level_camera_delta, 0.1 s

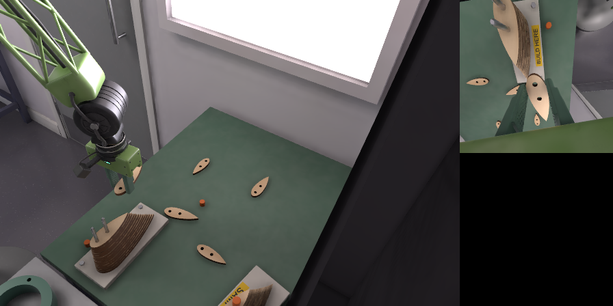R -232 673 554, 0 100 0, -91 0 42, 34. Camera 827, 3 70 71, 100 -4 0

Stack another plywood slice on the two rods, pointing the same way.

R487476451500507500497
